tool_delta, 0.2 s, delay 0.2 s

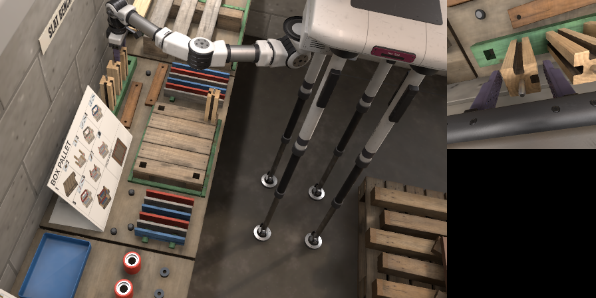R -249 1405 1436, 0 100 -1, -17 -1 -99, 64. Base. Camera 1583, 10 81 58, 99 -12 0

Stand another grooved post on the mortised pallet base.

R500500513500500500460 B500500500
